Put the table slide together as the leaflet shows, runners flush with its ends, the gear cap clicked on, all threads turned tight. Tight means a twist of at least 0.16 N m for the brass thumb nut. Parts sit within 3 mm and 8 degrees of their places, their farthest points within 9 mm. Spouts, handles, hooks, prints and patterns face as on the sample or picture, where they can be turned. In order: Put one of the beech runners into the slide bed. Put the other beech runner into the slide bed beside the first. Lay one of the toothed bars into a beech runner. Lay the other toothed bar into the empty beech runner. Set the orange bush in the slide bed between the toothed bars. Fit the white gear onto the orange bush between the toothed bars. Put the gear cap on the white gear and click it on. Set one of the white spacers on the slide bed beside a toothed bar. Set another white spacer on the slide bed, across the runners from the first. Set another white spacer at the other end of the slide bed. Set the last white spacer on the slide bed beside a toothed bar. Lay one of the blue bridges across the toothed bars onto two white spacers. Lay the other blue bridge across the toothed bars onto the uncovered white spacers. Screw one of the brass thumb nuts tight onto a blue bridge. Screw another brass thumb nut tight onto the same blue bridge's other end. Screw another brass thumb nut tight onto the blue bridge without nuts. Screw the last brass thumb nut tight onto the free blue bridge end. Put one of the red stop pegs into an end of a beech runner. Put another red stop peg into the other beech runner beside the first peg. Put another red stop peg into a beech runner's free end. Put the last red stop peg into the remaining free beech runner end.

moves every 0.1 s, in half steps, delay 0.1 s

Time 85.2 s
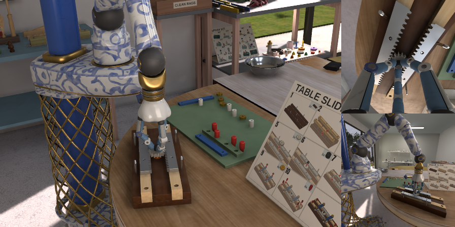C525 R482648510499600500600501498012t500487646i513507646m488507646e466522557

Rt500499500i501500500m499500500
Rt500498500i501501500m499501500
Rt500498499i502501499m498501499
Rt500497499i502501499
Ri502501500m498501500
Rt500498500
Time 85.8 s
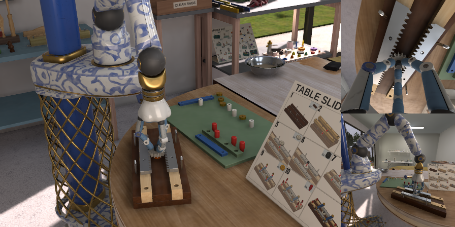C525 R482648510499600500600501498019t500483646i516509646m485509646e466522557

R500496500t500498501
R500488500
R499482502
R499478502
R500482500
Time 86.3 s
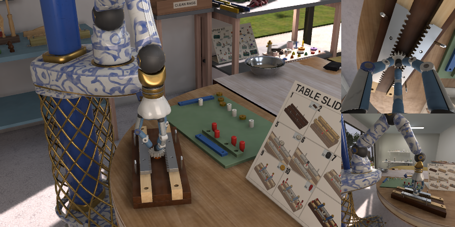C525 R482645510499600499600501498022t500481647i516509646m484509646e465520559

hold
hold
hold
Rt500505500i496498500m504498500
hold
Rt500505500i496498500m504498500
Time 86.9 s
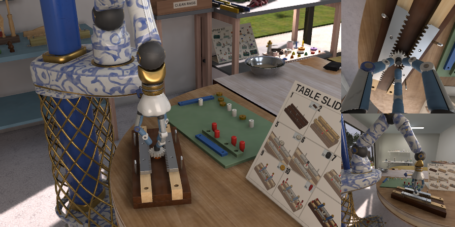C525 R482644510499600500600501498018t500483647i515509647m485509647e465519559

Rt500505500i496498500m504498500
Rt500505500i496498500m504498500
Rt500505500i496497500m504497500
Rt500505500i495497500m504497500
Rt500505500i495497500m504497500
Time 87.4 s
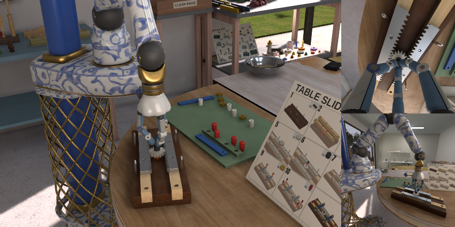C525 R482644510499600500600501498006t500490647i510506647m490506647e465519559

Rt500504500i495497500m505497500
Rt500503498i496498498m504498498
R500502500t500506497i494496496m506496496
R500504500i493496496m507496496
R500508500i494496497
